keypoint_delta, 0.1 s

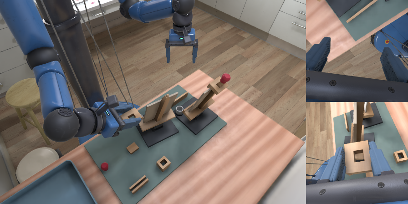R -68 509 354, 63 58 52, 58 10 -81, 44. L 117 522 648, 7 99 -9, -99 8 10, 94. Base. Camera 1542, 0 78 63, 100 0 0

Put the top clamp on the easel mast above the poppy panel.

R517441502508497494493501509 L500500500 B500500500
